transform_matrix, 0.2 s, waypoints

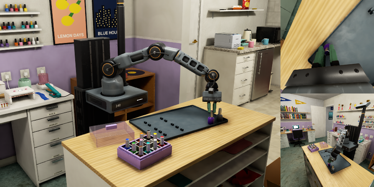R 644 240 83, 29 -31 -90, -73 -68 0, 15. Base. Camera 1461 -971 622, -72 62 -30, 65 76 0
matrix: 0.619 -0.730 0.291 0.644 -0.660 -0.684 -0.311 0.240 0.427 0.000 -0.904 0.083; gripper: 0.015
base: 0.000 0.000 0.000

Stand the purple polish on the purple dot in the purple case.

matrix: 0.618 -0.730 0.291 0.644 -0.661 -0.683 -0.311 0.239 0.426 0.000 -0.905 0.113; gripper: 0.000
